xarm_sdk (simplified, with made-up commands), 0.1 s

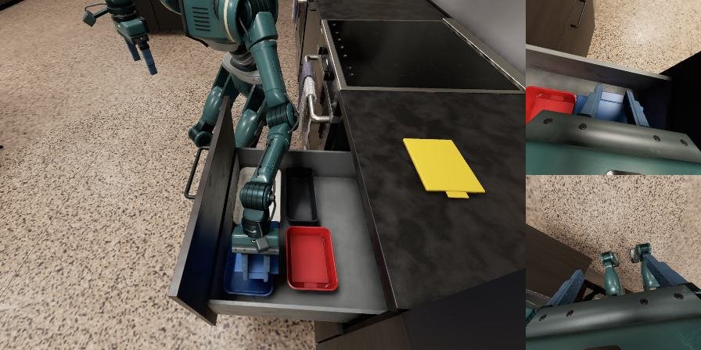R 349 51 443, 0 0 -100, 0 -100 0, 110. L 455 694 172, 42 44 -80, 71 -71 -2, 39. Camera 553 838 787, -41 -47 -78, -75 66 -1
right.set_servo_cartesian([348.6, 51.0, 443.3, -179.9, 0.0, 0.0])
right.set_gripper_position(850)
left.set_servo_cartesian([455.3, 693.9, 172.4, -178.6, -37.1, 44.1])
left.set_gripper_position(302)

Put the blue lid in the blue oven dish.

right.set_servo_cartesian([348.6, 51.0, 443.2, -179.9, 0.0, 0.0])
left.set_servo_cartesian([470.0, 681.7, 132.1, -180.1, -39.5, 44.6])
left.set_gripper_position(277)
